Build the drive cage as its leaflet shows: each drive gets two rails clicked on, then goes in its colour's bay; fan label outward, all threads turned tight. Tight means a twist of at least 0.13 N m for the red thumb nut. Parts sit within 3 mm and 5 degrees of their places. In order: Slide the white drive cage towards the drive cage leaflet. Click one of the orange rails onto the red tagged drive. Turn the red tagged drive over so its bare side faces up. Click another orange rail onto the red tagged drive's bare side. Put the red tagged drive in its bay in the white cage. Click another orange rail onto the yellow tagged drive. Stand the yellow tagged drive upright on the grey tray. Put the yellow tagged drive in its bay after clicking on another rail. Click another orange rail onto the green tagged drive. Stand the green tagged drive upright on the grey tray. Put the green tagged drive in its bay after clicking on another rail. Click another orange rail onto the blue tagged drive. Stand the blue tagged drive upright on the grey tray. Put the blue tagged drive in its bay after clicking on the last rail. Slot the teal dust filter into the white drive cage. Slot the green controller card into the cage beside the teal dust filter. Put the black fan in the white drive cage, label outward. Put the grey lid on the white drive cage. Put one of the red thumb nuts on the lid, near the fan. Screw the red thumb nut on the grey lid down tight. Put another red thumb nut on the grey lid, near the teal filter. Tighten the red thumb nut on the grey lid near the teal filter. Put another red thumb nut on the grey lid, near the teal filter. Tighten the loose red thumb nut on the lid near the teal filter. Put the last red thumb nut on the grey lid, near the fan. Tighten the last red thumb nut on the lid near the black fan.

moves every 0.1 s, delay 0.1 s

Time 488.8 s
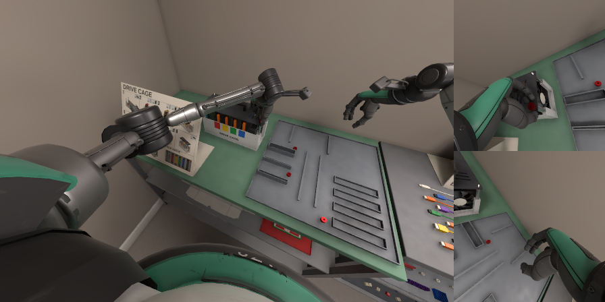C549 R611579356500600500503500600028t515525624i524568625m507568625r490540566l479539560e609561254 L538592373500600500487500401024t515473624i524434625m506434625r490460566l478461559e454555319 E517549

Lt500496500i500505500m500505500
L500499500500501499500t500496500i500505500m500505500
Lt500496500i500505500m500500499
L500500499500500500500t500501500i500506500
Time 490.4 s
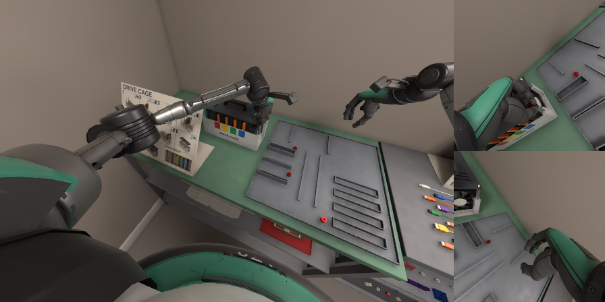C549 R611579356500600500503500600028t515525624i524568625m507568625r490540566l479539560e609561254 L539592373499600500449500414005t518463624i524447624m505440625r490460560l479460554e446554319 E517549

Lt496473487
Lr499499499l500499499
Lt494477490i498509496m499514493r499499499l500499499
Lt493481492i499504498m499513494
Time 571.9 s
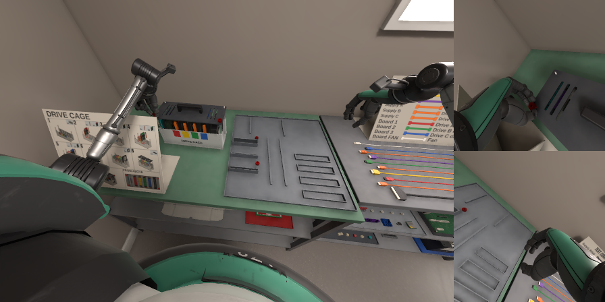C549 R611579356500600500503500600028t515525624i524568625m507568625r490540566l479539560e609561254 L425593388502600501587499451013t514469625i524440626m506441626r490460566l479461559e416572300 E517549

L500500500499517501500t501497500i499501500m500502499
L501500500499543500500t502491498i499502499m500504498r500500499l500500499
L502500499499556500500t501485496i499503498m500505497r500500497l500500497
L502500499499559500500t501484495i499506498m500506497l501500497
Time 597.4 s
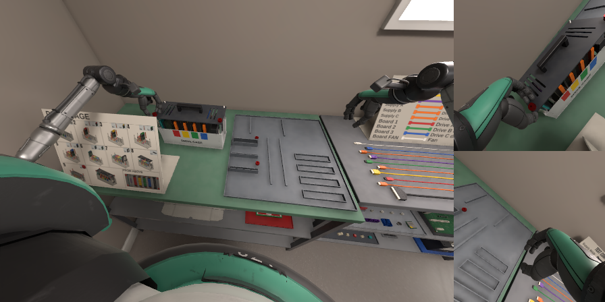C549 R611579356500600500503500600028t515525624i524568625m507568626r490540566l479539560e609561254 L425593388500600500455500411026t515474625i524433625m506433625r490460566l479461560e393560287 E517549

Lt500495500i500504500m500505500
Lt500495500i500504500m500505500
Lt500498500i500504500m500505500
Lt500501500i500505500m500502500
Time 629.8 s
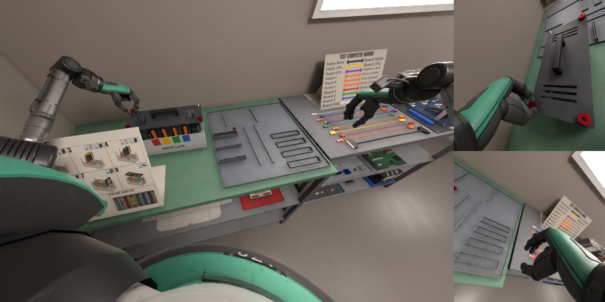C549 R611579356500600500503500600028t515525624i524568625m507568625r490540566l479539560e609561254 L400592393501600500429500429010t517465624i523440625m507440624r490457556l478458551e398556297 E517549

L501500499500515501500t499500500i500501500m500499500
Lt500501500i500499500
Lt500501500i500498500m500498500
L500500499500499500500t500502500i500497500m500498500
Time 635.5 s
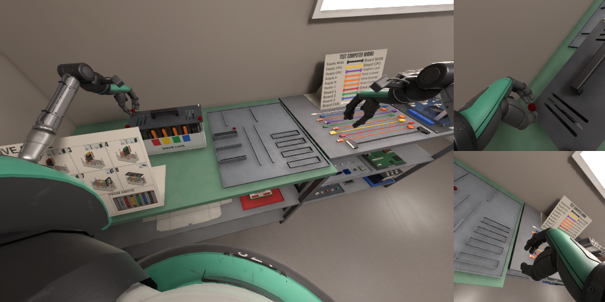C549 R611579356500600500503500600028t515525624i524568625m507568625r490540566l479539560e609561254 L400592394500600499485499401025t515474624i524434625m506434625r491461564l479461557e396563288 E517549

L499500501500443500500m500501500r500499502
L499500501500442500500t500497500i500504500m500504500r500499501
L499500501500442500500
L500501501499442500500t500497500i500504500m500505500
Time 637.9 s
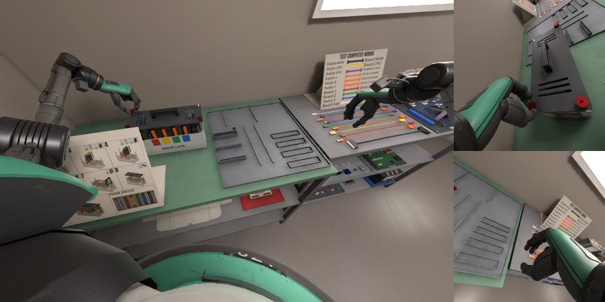C549 R611579356500600500503500600028t515525624i524568625m507568625r490540566l479539560e609561254 L400592393500600500416500445010t516468624i523444625m506443624r490459558l479460553e404551305 E517549

L500499500t499495498i500502499m501502499
Lt500498499i500501499m500502499r500499500
L500500500500499500500t501500500i500500499m499501500r501501501l500500501
Lt500501500i500499500m499499500
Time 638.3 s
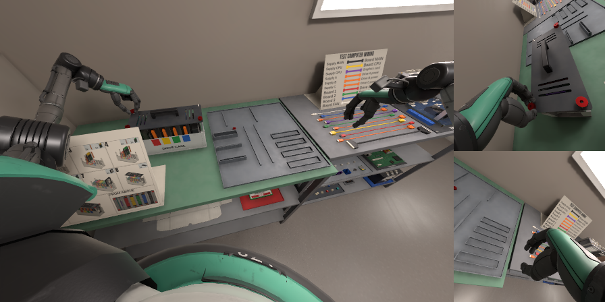C549 R611579356500600500503500600028t515525624i524568625m507568625r490540566l479539560e609561254 L400592394500600500416500445011t515469624i524443625m506442625r490459556l478459551e405551305 E517549

L500499499500499500500t500501500i500498500m500498500
L499499500500488500500t500502500i500497501m500497500
L500499501500471500500t500503500i500496500m500496500
L501498500500461500500
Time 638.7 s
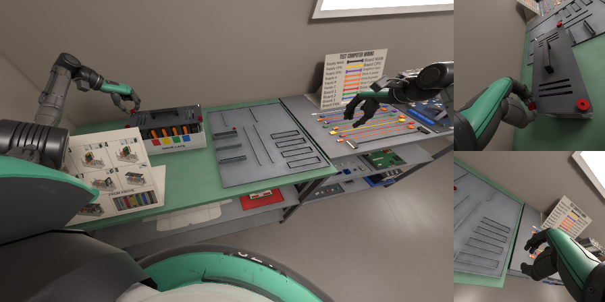C549 R611579356500600500503500600028t515525624i524568625m507568625r490540566l479539560e609561254 L400592394500600500421500438015t516471624i524441625m506440625r491460557l478459552e403553303 E517549

L501497499501454500500t500501500i500495500m500496500r500500502l500500502
L501498499501449500500i500495500m500496500r499500504
L502499500501447500500m501497500r499501504l501501505e495511484
L501500501501446500500i500498500r499499504
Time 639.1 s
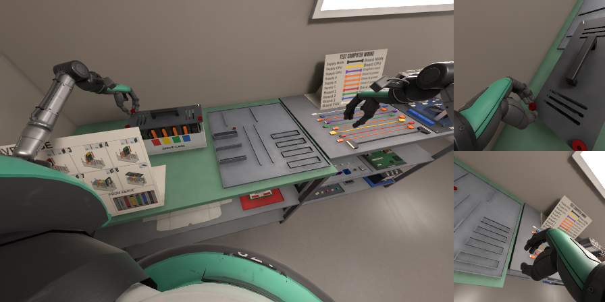C549 R611579356500600500503500600028t515525624i524568625m507568625r490540566l479539560e609561254 L400592393500600499477499403023t515473624i524436625m506435625r491460559l478459554e394560289 E517549

L500500501501445499500r500500504l501501504
L500500501500443500500t499499500m500501500r500500504l500501503
L499500501500442500500t499496500i500503500m500505500
L499500501500442500500l500500501
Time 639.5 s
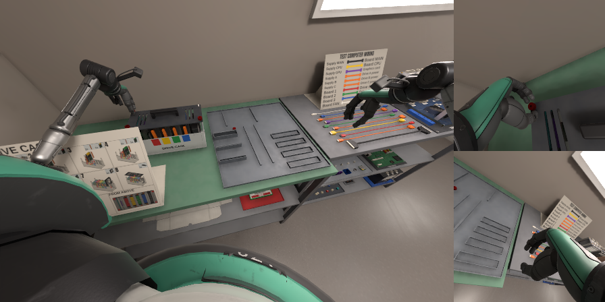C549 R611579356500600500503500600028t515525624i524568625m507568625r490540566l479539560e609561254 L400592394501600500557499418024t515473624i524434625m506434625r490460565l479461559e399565291 E517549

L500501501499442500500t500496500i500504500m500505500
L501501501499444501500t500501500i500503500m500505500
L502500500499463501500i500504500m500505500
L502499499499487501500i500504500m500505500
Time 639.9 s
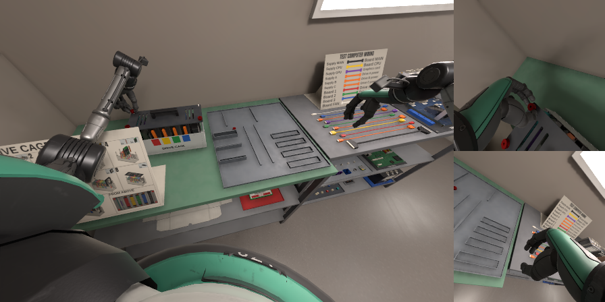C549 R611579356500600500503500600028t515525624i524568625m507568626r490540566l479539560e609561254 L399592394501600501599499489017t514470624i524438625m506440625r490460566l479461560e417563307 E517549

L501500499499516500500i500504500m500500499
L501500499499541500500i500504500
L501499499499554500500i500504500e457511462
L502498499499557500500i500504500
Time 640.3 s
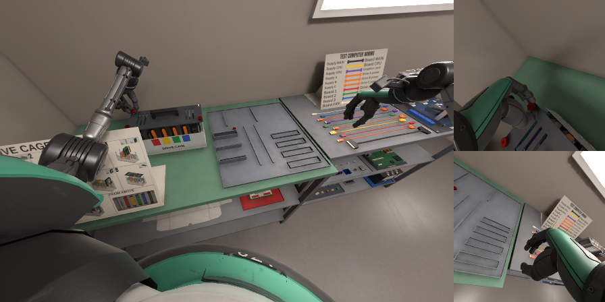C549 R611579356500600500503500600028t515525624i524568625m507568625r490540566l479539560e609561254 L400593394500600500598500481015t514471624i524442625m507441626r490460566l479461560e413565304 E517549

L502499499499557500500t501496499i499501499m500502499
L502499499500557499500t501491498i499503498m500504498r500499498l500500498
L502499499500557499500t502487497i498505498m499507498r500500497l501500497
L501498500500555499500i499506498
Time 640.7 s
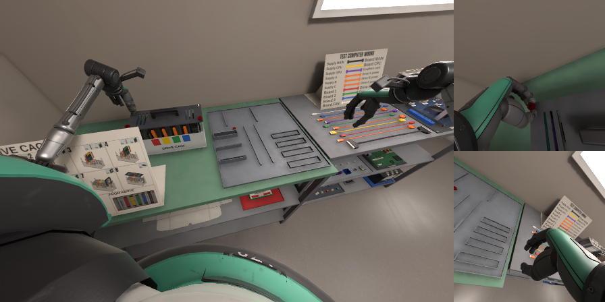C549 R611579356500600500503500600028t515525624i524568625m507568625r490540566l479539560e609561254 L400593394499600499551500414013t515470624i524443626m506440625r490460566l479461560e397564289 E517549

L501498500500554499500t501491498r500500497l501499497
L500499500500554499500t500492498l500500498
L500499500500550499500t500496499i499502499m500503499r500500499l500500499
L499499500500545499500t500499500i500499500m500499500r500500502l500500501
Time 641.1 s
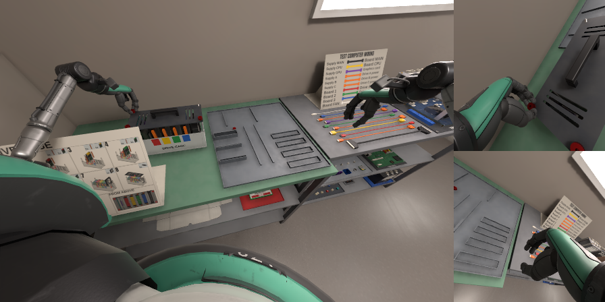C549 R611578356500600500503500600028t515525624i524568625m507568625r490540566l479539560e609561254 L400593393499600499471499404010t516467624i524444625m505441625r490460562l479460556e395559291 E517549

L499500500500541499500t500500499i500498500m500498500r500500502l500500502
L500500500500527500500t499501499i500498500m500497500
L501500500500509501500t499502499i500498500m500497500
L499500500499487501500t499502500i500496500m500496500
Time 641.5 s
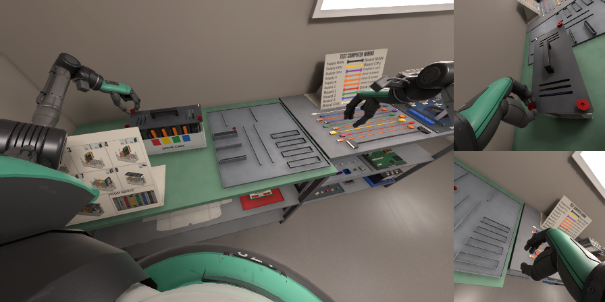C549 R611579356500600500503500600028t515525624i524568625m507568625r490540566l479539560e609561254 L400592394501600500419501442013t516469624i524442625m505440625r490460563l479461557e403551304 E517549

L499498500500469500500t499502500
L500497499501460500500
L502498499501454500500i500495500m500497500r500500501l500500501e484519467
L502499500501448500500r500500502e495521476
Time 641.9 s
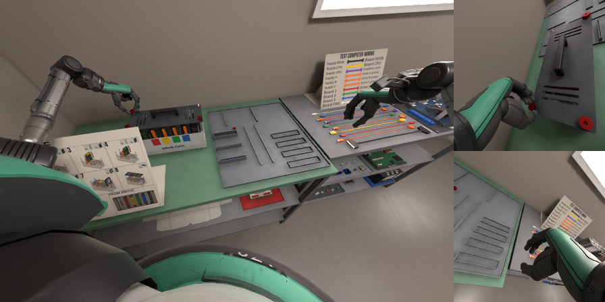C549 R611579356500600500503500600028t515525624i524568625m507568625r490540566l479539560e609561254 L400592394500600500444499417020t515472623i524438625m505436625r490460563l479461557e397557294 E517549

L501499501501446499500t500500501m501498500l500500502
L501500501501446499500
L499500501500444500500r500500501
L499500501500443500500t500498500i500501500m500502500
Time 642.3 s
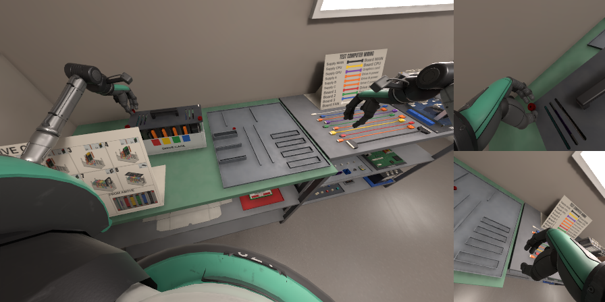C549 R611579356500600500503500600028t515525624i524568625m507568625r490540566l479539560e609561254 L400592394501600500509500400024t515473624i524434625m506434625r490460565l478461559e396564288 E517549

L499500501500443501500t500495500i500504500m500505500
L499500501500442501500
L500501501499442500500t500496500i500504500m500505500
L500501500499445500500t500501500i500504500m500505500
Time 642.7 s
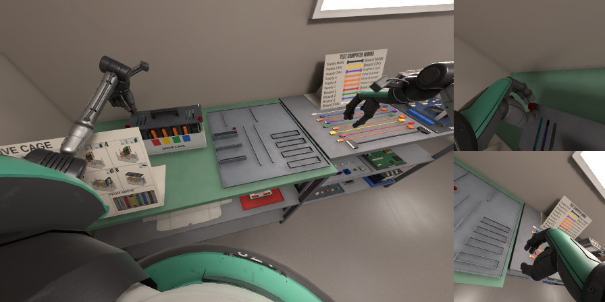C549 R611579356500600500503500600028t515525624i524568625m507568625r490540566l479539560e609561254 L400592394501600501587499451018t515469624i524437625m506438625r490460566l478461559e408566299 E517549

L501500500499464501500i500504500m500505500
L501500499499490501500i500504500m500499500
L501500499499519501500i500504500m500500499
L501499499499543501500i500504500
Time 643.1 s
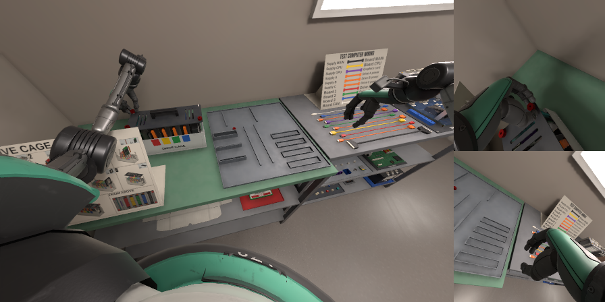C549 R611579356500600500503500600028t515525624i524568625m507568625r490540566l479539560e609561254 L400592394500600501600500500015t515470624i524441625m506440626r490460566l478461559e420562309 E517549

L501499498499554500500i500504500
L501499498499557500500t500498500i499500500e458503462
L501499499499558500500t500493499i499503499m500503499r500500499l501500499
L502498500499558499500t501488497i498505498m500505498r500500497l501500497
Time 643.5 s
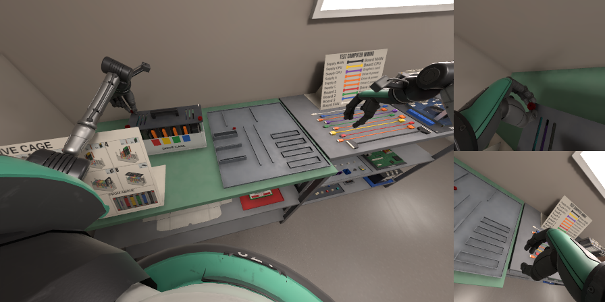C549 R611579356500600500503500600028t515525624i524568625m507568625r490540566l479539560e609561254 L400593394500600500574500433014t515470624i524443626m506440625r490460566l478461559e405567295 E517549

L502498500499556499500t501488496i499507497m499506498
L501498500500555499500r500500497
L500498500500554499500t501489497i499507498m500508498r500500497l500500498
L500498500500553499500l500500498
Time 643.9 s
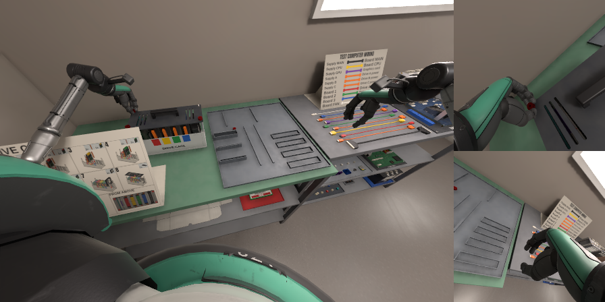C549 R611579356500600500503500600028t515525624i524568625m507568625r490540566l479539560e609561254 L400593393499600498499498400009t515467624i524444625m506441625r490460563l479461557e395562288 E517549

L500499500501550499500m500506497r500500497l500499498
L500500500500545499500t500488496r500500497l501499498
L499500500500540500500
L500499500500525500500t499487496i499505498m500504498r500499498l500499498
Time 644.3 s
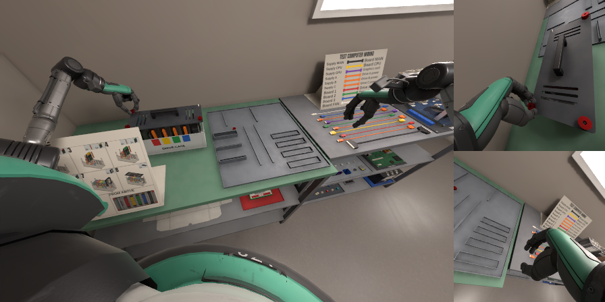C549 R611579356500600500503500600028t515525624i524568625m507568625r490540566l479539560e609561254 L400593394500600499431500428009t516468624i524445625m506443625r490460560l479460554e400556299 E517549

L500499500500509500500
hold
Lr499499499l500499498
Lt499490497i499504499m500504499l500499499
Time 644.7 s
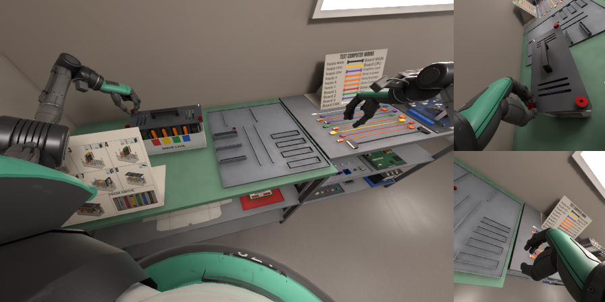C549 R611579356500600500503500600028t515525624i524568625m507568625r490540566l479539560e609561254 L400593394501600500416501445009t516467624i524444625m506442625r490459558l479459552e404551305 E517549

Lt500496499i499502499m500502499r500500499l500500499
L501500500500498500500t500501500i500499500m500500499r501501501l500501501
Lt500501500m500499500
L500500500500498501500t500501500i500498500m500498500r500500501
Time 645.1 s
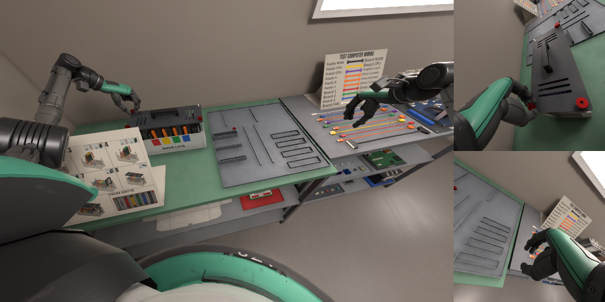C549 R611579356500600500503500600028t515525624i524568625m507568625r490540566l479539560e609561254 L401593394501600500417501444012t516469624i524444625m506442624r491459557l478459552e404551305 E517549

L499499500500485501500t500502500i500497500m500497500
L500498500500469500500t500505500i500493500m500495500r500500501l501500501
L501497500500460500500t499505500i500490500m500494501r500500503l501501504
L501498500501454500500t499502500i500493500r500500504l500501503e485518469
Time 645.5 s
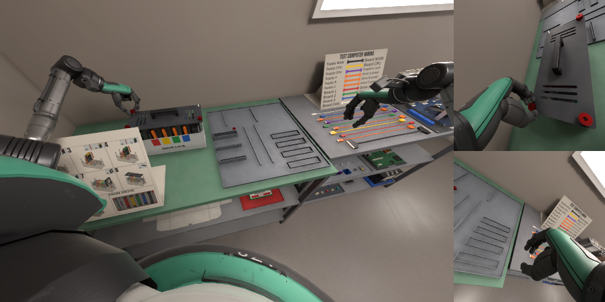C549 R611579356500600500503500600028t515525624i524568625m507568625r490540566l479539560e609561254 L400592394500600499439499421020t516473625i524439625m506437625r491459558l479459553e399556298 E517549

L501499500501448500500t499499500r499500503e496522477
L502500500501445499500l500500502
L501500500501443499500r500500502
L500500501500443500500r500500502
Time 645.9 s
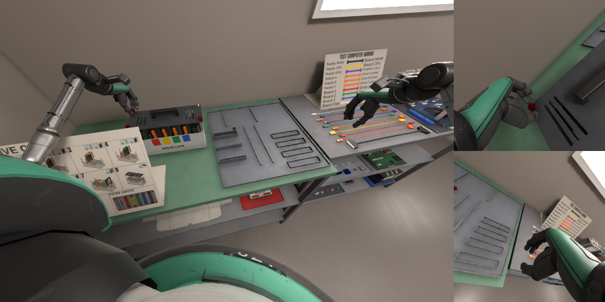C549 R611579356500600500503500600028t515525624i524568625m507568625r490540566l479539560e609561254 L400592393501600500513500401024t515473625i524433625m506434625r490460562l478460556e396564288 E517549

L499500501500443500500t500496500i500504500m500504500r500500504l501501503
L499500501500442501500t500494500i500505500m500505500
L499501501500442501500i500505500m500506500l500501502
L500501501499442500500t500495500i500505500m500506500
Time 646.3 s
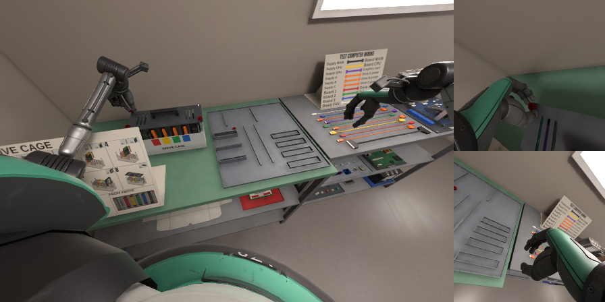C549 R611579356500600500503500600028t515525624i524568625m507568625r490540566l479539560e609561254 L400592394501600501584500445017t515469625i524437625m506438626r490460566l479461559e406567296 E517549

L500501500499448500500t500500499i500505500m500506500
L501500500499469501500i500506500m500506500
L501500499499495501500i499506500m500501499
L501500499499525500500i499506500
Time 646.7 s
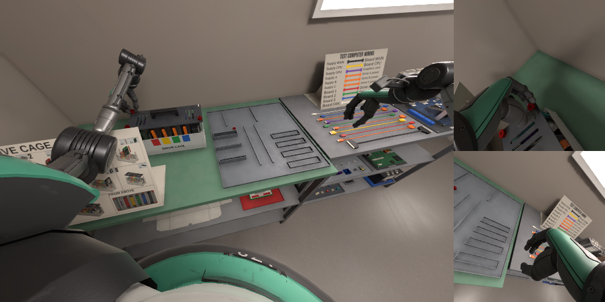C549 R611579356500600500503500600028t515525624i524568625m507568625r490540566l479539560e609561254 L399592394500600501600500501013t515470624i524443626m506441627r490460566l478461560e420562309 E517549

L502500499498547500500i500503500m500504498
L502499498499555501500t500494499i499502498m500506498r500500499l501500499
L502499499499557500500t500489497i499505497m500508497r500500497l501500497
L503499499499558500500t500487497i498507497m500508497e464496467
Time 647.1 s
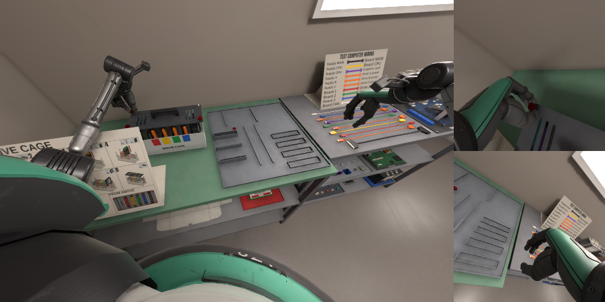C549 R611579356500600500503500600028t515525624i524568625m507568625r490540566l479539560e609561254 L400593394500600500579500438011t516469624i524444626m506442626r490460566l479461559e409568299 E517549

L503499499499558499500i498508497r500500497
L502498499499557499500t500489497r500500497l501499497
L502498499500557499500m499509496
L501499499500556499500r500500497
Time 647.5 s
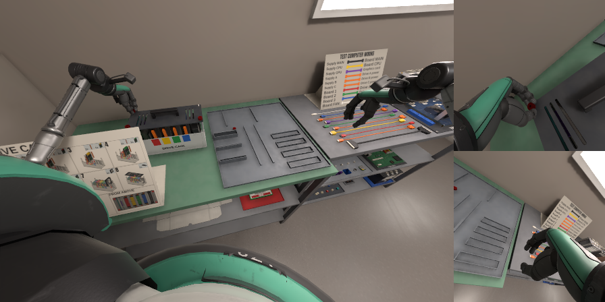C549 R611579356500600500503500600028t515525624i524568625m507568625r490540566l479539560e609561254 L400593393499600499504499400009t515467624i524445625m507442626r490460562l479461555e397564288 E517549

L500499500500554498500t501492498i499505498m499507497l500500499
L500499500500548498500t500497499i500501499m500502499r500500501l500501500
L500500500500543499500t499500500i500499500m501498501l500500501
L500500499500536500500t499500499i500498500m501497500
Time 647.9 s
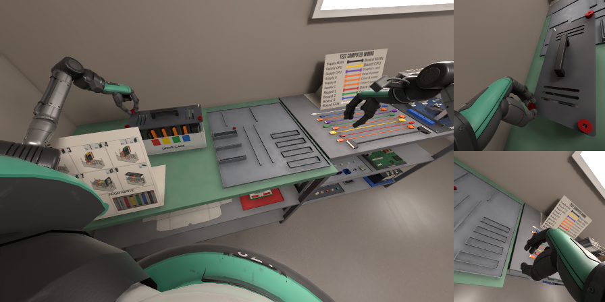C549 R611579356500600500503500600028t515525624i524568625m507568625r490540566l479539560e609561254 L400593394500600500434500425011t515469624i524445625m506443626r490460561l479461554e399558296 E517549

L500499499500520500500t499501499i500498500m501497500
L500500500500500500500t499502500i500498500m500497500
L499498500500479500500t500505500i500493500m500493500r500500501l500500501
L499497500500465500500t500506500i500491500r500500502l500500502
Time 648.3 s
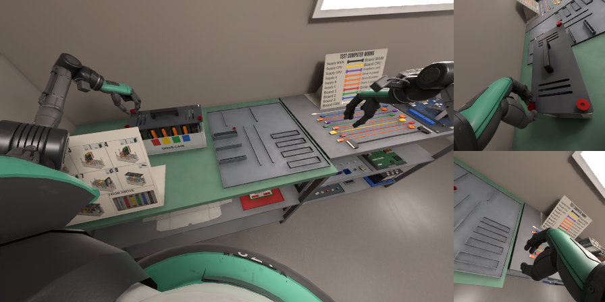C549 R611579356500600500503500600028t515525624i524568625m507568625r490540566l479539560e609561254 L400593394500600500421500438016t515471624i524442625m507439626r490460562l479460555e403552304 E517549

L501497500500457500500t500504500m500495499
L502498500501452500500t500500501m500499499r500500502l500500502e486517469
L502499500501448500500t500497500r500500502l500500502
L501500500501446499500t500497500r500500502
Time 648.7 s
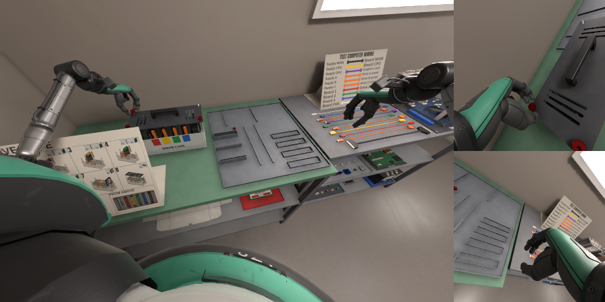C549 R611579356500600500503500600028t515525624i524568625m507568625r490540566l479539560e609561254 L400592393500600499477499403027t515475624i524434625m507433625r490460564l479460558e396561290 E517549

L500500501501445500500
L500501501500444500500l500500501
L499500501500443500500t500496500i500504500m500504500
L499500501500442500500i500505500m500505500
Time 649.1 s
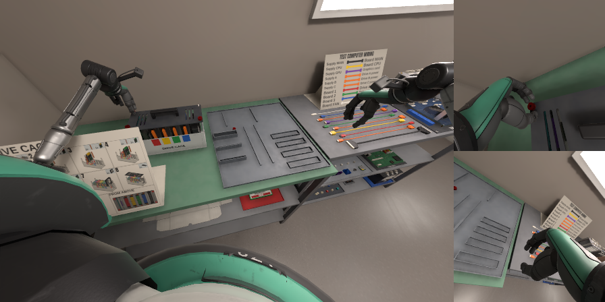C549 R611579356500600500503500600028t515525624i524568625m507568625r490540566l479539560e609561254 L400592394501600500547499412025t515473624i524433625m507434625r490460566l478460559e398565290 E517549

L499500501500442501500t500496500m500505500
L500501500499442501500t500496500i499505500m500505500
L501501500499451501500t500501500i500505500m500505500
L502500500499474501500i500505500m500505500
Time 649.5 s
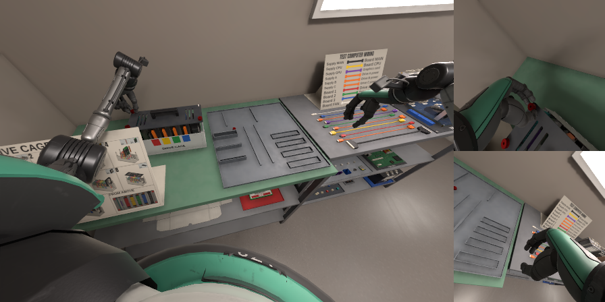C549 R611579356500600500503500600028t515525624i524568625m507568625r490540566l479539560e609561254 L400593394501600501599499488015t515469624i524440625m507440625r490460566l478460559e415564305 E517549

L501500499499502500500i500505500m499500500
L501500499499530500500i500505500
L501500499499549500500t500499500i500502500m500503499
L501499498499556500500t501494499i499502499m500505499e457508461
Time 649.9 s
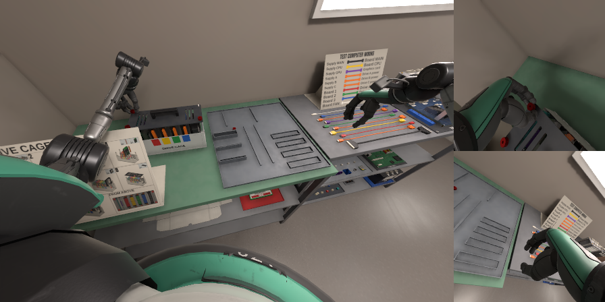C549 R611579356500600500503500600028t515525624i524568625m507568625r490540566l479539560e609561254 L400593394500600500596500472014t515471624i524444626m506440626r490460566l478460559e416564306 E517549

L502499499499557500500t501490498i498504498m500507498r500500497l501500498
L503499499499558500500t501487497i498507497m499507497
L503498499500557499500t501489497r500500497l501500497
L502498500500556499500t500490497r500500497
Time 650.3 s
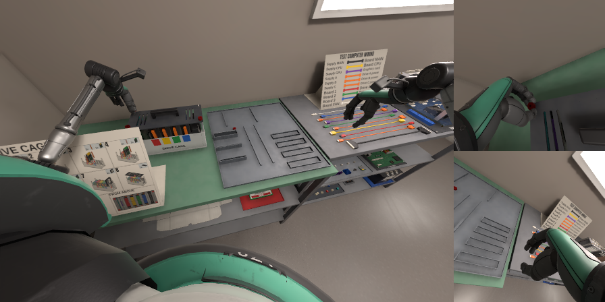C549 R611579356500600500503500600028t515525624i524568625m507568625r490540566l479539560e609561254 L400593393499600499541499409010t515467624i524443626m506442626r490460563l479460558e400565291 E517549

L501498500500555499500t500491497m500508496r500500497l500500498
L501498500500554499500r500500497l500500498
L500499500500552499500r500500497l500500498
L500499500500547499500
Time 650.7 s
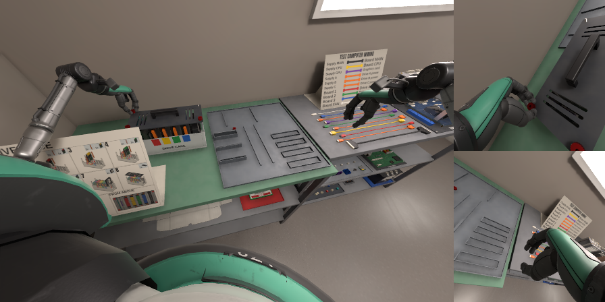C549 R611579356500600500503500600028t515525624i524568625m507568625r490540566l479539560e609561254 L400593394499600499461499408009t515468624i524444625m506443625r490460560l479460555e395560289 E517549

L500499500500543499500t500489497m500505498r500499498l500499498
L500499499500535500500
L500499499500519500500
Lt499491497i499504498r499499498l500499498
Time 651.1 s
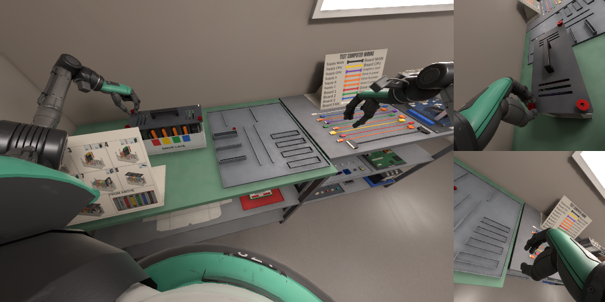C549 R611579356500600500503500600028t515525624i524568625m507568625r490540566l479539560e609561254 L400593394500600500417500444009t516468624i524445625m506443625r491459558l479459553e403552303 E517549

Lt498493498i499503499m501503499
L500499500
Lr500498499
Lm500504498
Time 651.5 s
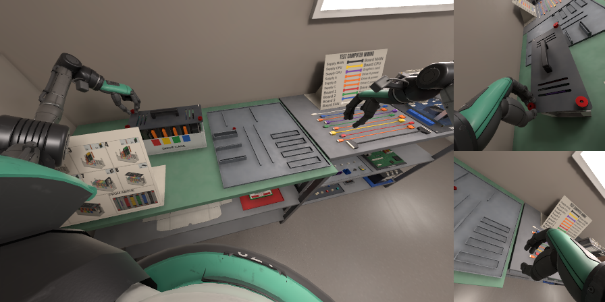C549 R611579356500600500503500600028t515525624i524568625m507568626r490540566l479539560e609561254 L401593394500600500416500445010t515468624i524444625m506443626r490459556l478459551e404550305 E517549

Lt499495499i499502499m500502499r500499500
L500499500500499500500t500499500i500501500m500501500r500501500
L500499500500498500500t500501500i500499500m500499500
Lt500501500i500498500m500498500
